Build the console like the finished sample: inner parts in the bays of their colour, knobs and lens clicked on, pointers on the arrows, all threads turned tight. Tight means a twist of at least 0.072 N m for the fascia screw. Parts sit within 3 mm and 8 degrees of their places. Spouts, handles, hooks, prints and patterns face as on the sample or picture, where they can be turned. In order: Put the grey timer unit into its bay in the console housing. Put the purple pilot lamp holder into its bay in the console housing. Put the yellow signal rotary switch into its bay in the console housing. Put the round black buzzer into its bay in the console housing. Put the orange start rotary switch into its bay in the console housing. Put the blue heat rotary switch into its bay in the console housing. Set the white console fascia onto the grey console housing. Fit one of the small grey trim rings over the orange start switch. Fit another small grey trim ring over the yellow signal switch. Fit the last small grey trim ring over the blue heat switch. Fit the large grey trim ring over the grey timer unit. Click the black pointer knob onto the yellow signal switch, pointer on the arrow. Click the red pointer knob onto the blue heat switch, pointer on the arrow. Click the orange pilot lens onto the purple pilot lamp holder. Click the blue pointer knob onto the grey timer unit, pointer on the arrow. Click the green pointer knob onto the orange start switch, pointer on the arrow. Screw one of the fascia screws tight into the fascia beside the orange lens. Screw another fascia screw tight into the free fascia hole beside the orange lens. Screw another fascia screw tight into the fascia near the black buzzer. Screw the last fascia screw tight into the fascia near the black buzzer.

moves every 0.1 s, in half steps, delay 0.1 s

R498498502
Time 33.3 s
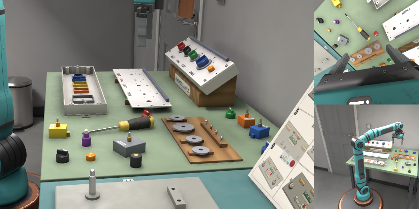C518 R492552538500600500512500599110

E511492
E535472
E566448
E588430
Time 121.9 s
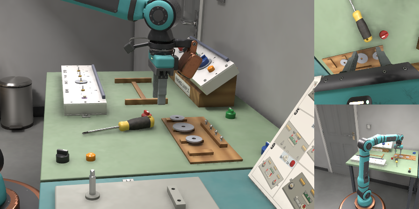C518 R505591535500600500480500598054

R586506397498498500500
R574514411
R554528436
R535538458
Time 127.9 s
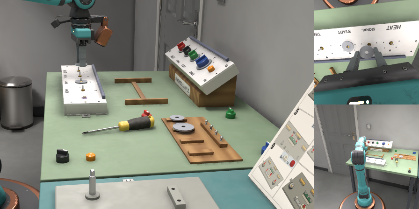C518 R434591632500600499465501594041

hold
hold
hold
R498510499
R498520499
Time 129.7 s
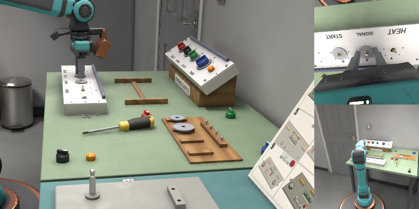C518 R433602633500600500464500593046

hold
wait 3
R498486499
R501470498
R514450486
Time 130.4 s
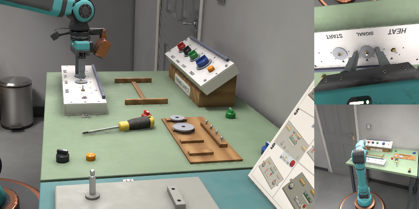C518 R433602633500600500464500593051

R529442468498502499500
R560452437498504499500
R585470412500504500500
R603486395500506500500
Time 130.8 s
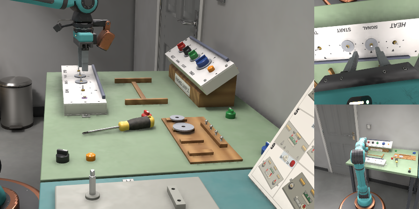C518 R438593628500600499465500594051

R609494387500506500503
R611498384498506499500
R612498382499506497500
R612500383499506497500
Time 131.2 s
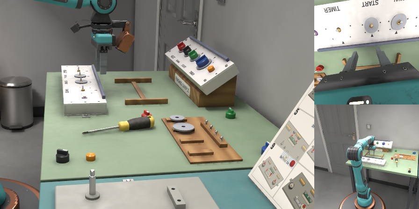C518 R459592607499600500469499595054

R611498383499506497500
R611500384
R612498383498506499500
R614498383498506499500
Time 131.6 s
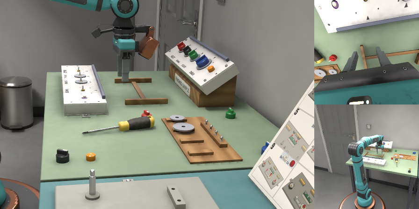C518 R477591589500600501472499596054

R613498383498506499500
R613500384499506498500
R611500386
R601504396499506498500
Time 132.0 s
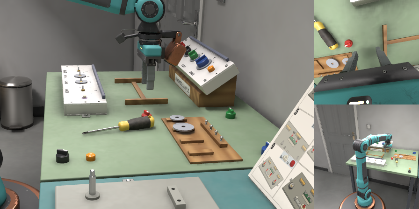C518 R496591569499600501475499597054

R589512406498504500500
R568526430498504500500
R548538451
R524538475
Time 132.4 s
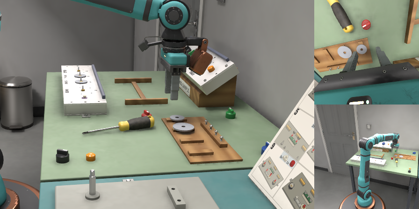C518 R514595551500600501478499598054

R509530488
R500516498
hold
R500500502
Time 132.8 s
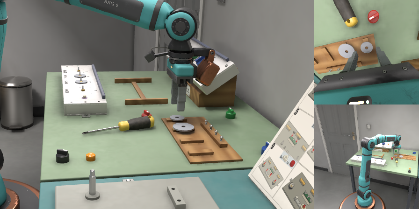C518 R516600549500600500479500598054

hold
hold
R498508500
R498518500
R500532500
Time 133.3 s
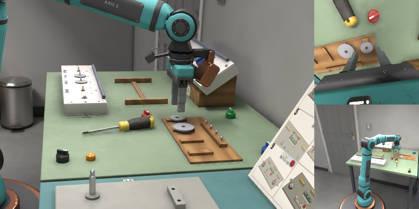C518 R516601549500600500478500598054

R500536502
R500532502
R498522502
R498510500
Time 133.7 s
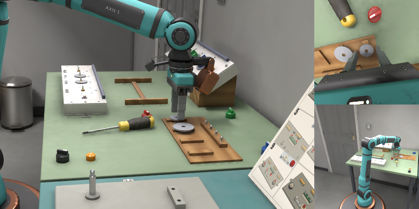C518 R517606549500600500478500598054

hold
hold
R498498502500500500460
R498498502500500500460
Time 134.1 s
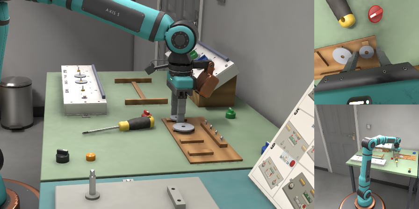C518 R517608549500600500478500598054

R498498502500500500460
R498498500500500500490
R498498500500500500490
R498498500500500500490
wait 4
R498486502
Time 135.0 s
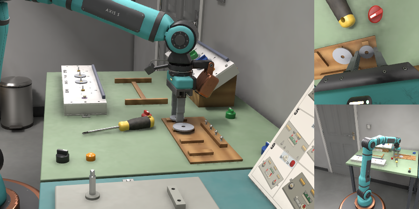C518 R516608549500600500478500598040

R494474507
R478462524
R459460548
R431466579500498500500
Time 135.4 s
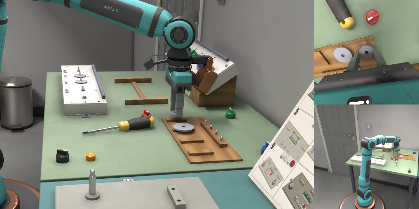C518 R514603552500600500478500598040

R414474602
R403480616
R399482618500498500500
R397482620
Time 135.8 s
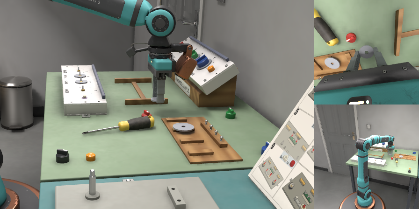C518 R498599571500600499477501597040

R396482622502496500500
R395484621
R397484621
R396482620502498500500
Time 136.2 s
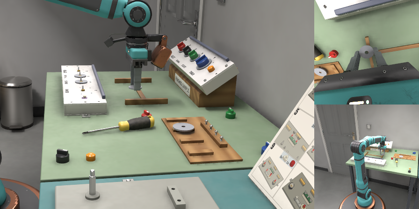C518 R480597592500600499476501597040

R396482620
R395482620502498500500
R397482620502498500500
R396482622
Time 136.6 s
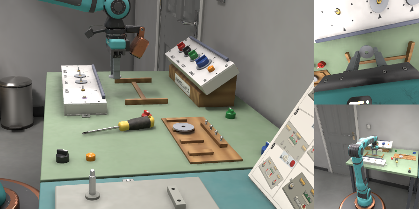C518 R462594613501600499474501597040

R397482622502498501500
R397482622502498501500
R400484618501496502500
R406486609
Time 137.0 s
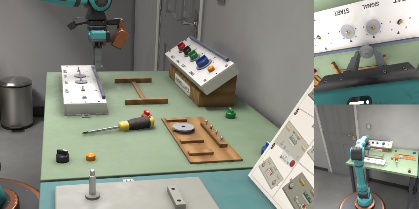C518 R444591634501600499473501596040

R417490597
R431496580
R444504563
R463512541502500501500
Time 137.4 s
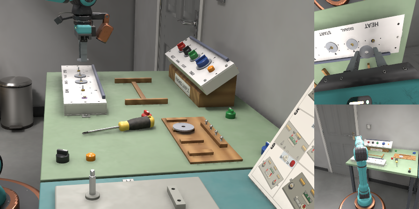C518 R433590648500600499472501596040

R478514525
R491510510
R497504503
hold
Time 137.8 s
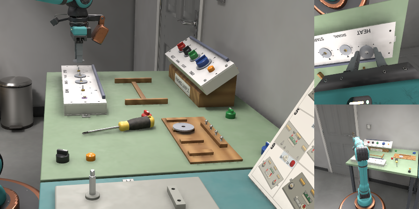C518 R429593652500600500472500596040

hold
hold
R498508499
R498520499
R498530499
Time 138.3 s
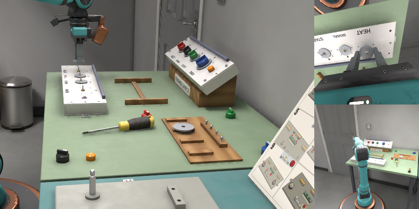C518 R429594652500600500472500596040

R498532499
R498528499
R498524499
R498520499
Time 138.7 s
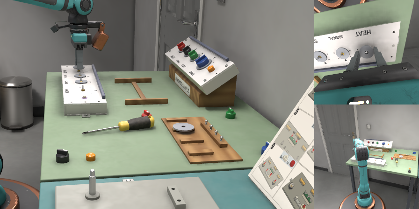C518 R429600652500600500472500596040

R498516499
hold
R498504499
hold
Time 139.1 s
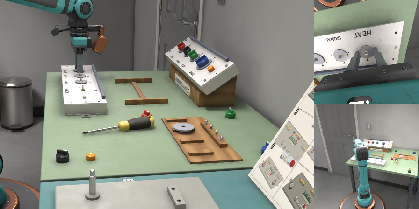C518 R429602652500600500472500596040

hold
R498500499500498500510
hold
hold
hold
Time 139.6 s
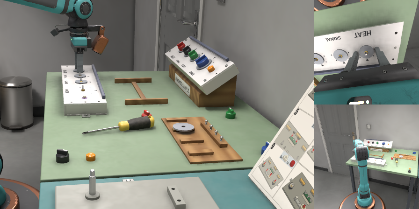C518 R429602652500600500471500596050

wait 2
R498486499
R501472496
R509452484
R521444466500502500500
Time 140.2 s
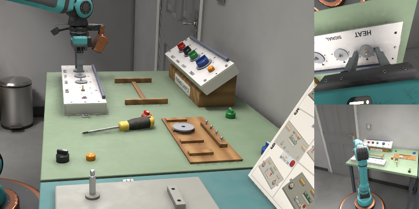C518 R429599652500600500471500596050

R544450438
R564466411
R581484388500502500500
R587494380498502499520
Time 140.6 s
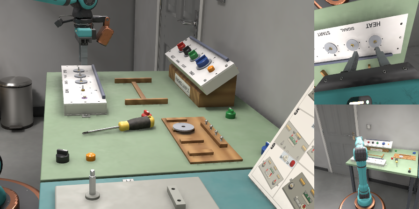C518 R438592641500600500472499596050

R592498377
R591500376499502498500
R592500374
R591498374498502499500
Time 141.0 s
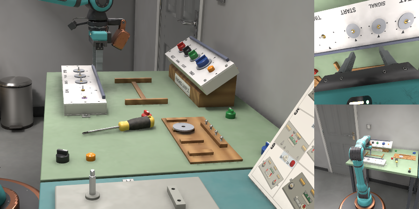C518 R454592620500600501473499596070

R591498373498502499500
R592498374
R592500374497502497500
R591498375496502499500
